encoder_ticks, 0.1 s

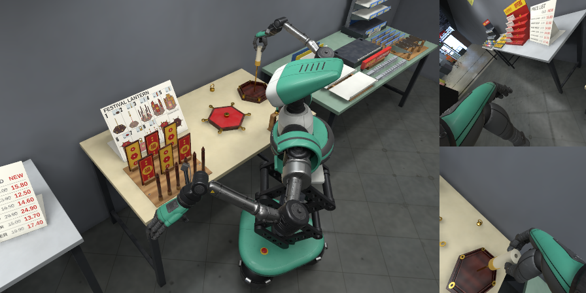R joints 81 134 -65 89 107 -65 -7, 206 -728 317, 1 -1 -100, 83 -56 1, 21, tips 15 29 124, 24 64 125, 6 66 125, -10 43 56, -22 42 51. L joints 97 87 -62 91 72 -83 28, 494 554 330, 1 0 -100, -89 -45 -1, 96, tips 15 12 123, 21 -106 124, 4 -106 125, -13 -107 122, -28 -104 102. Torso joints 216. Base. Camera 290 1180 1323, 5 -72 -69, -100 -10 3
2973,3568,1314,3059,3264,1309,1966,21,15,29,124,24,64,125,6,66,125,-10,43,56,-22,42,51,3153,3039,1345,3085,2871,1103,2361,96,15,12,123,21,-106,124,4,-106,125,-13,-107,122,-28,-104,102,216,0,0,2048

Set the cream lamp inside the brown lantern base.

2985,3568,1288,3067,3262,1328,1966,6,16,44,119,23,58,123,6,57,122,-10,43,56,-22,42,51,3153,3040,1345,3085,2872,1103,2361,96,15,12,123,21,-106,124,4,-106,125,-13,-107,122,-28,-104,102,216,0,0,2048
